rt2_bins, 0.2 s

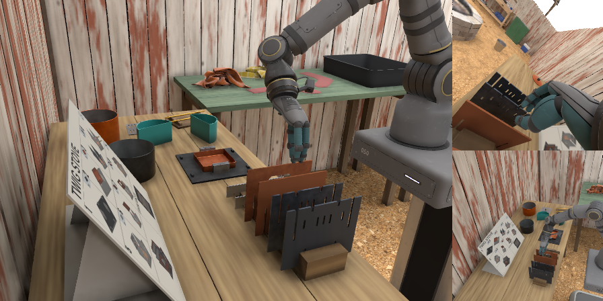R 463 73 194, 2 15 -99, 18 97 15, 18, tips 13 24 104, 17 55 105, 3 55 105. Base. Camera 838 641 497, -34 -85 -41, -93 36 3

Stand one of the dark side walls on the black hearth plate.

0 127 147 118 129 127 145 192 128 128 128 128 128 128 128 128 128 128 128 128
